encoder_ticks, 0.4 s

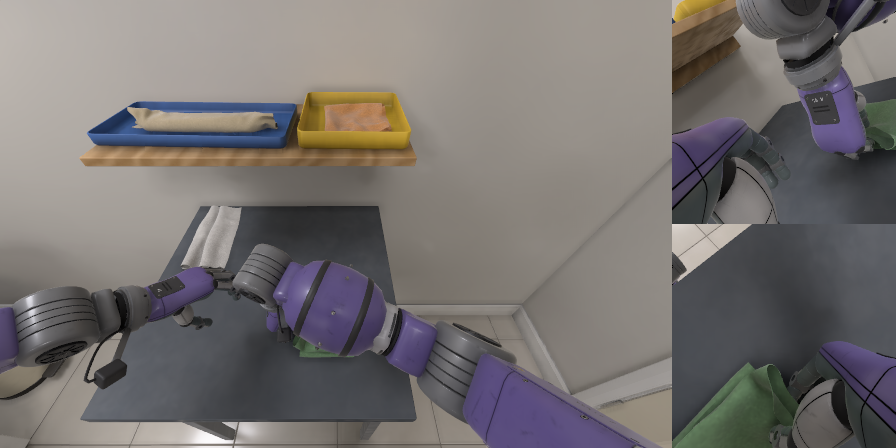R joints 65 -1 -67 87 25 -103 -30, 410 52 28, 21 -65 -73, 0 75 -67, 3, tips 15 40 123, 21 57 125, 4 58 125, -13 56 121. L joints 58 83 -68 126 42 -15 24, 406 222 98, 20 -16 -97, -74 62 -25, 50, tips 15 -15 124, 21 -79 125, 4 -80 125, -13 -80 122. Torso joints 434. Base. Head 0 45. Camera 167 0 560, 71 0 -70, 0 -100 0
2784,2036,1289,3033,2333,879,1705,3,15,40,123,21,57,125,4,58,125,-13,56,121,2708,2998,1274,3476,2530,1879,2321,50,15,-15,124,21,-79,125,4,-80,125,-13,-80,122,434,0,0,2048,2047,2557

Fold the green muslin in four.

2785,2030,1288,3025,2332,880,1706,15,15,32,124,21,62,125,4,61,125,-13,62,121,2708,2998,1274,3476,2531,1879,2320,50,15,-14,124,21,-80,125,4,-80,125,-13,-80,122,434,0,0,2048,2048,2556
